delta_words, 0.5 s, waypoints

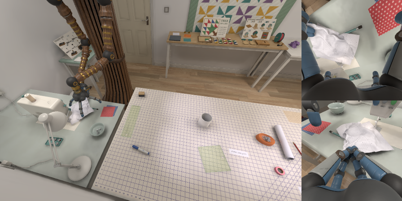R -764 964 877, 29 41 -87, -76 65 4, 0, tips 0 -9 183, 12 -2 184, -2 8 183, -14 1 182. L -657 892 732, -5 100 -1, 99 5 15, 195, tips 0 137 159, 138 0 162, 0 -138 162, -138 0 162. Base. Camera 1811, -3 76 65, 100 4 0

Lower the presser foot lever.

R up 1 tipaway 0t500515492i477502489m502479489r520499489 L left 1 ccw 1t500501500i500500500m500500500r500500500 B500500500
